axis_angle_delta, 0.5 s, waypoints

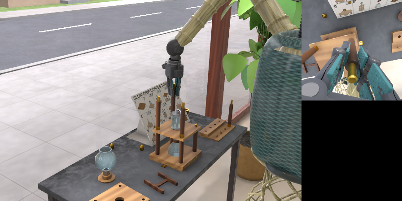R 649 -167 328, 0 0 -100, -56 -83 0, 18. Base. Camera -118 1305 919, 49 -79 -36, -85 -53 1

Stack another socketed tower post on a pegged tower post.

position: -0.3 0.2 -2.3; rotation: -0.58 0.78 0.21 0.1; gripper: 0.0
base: 0.0 0.0 0.0
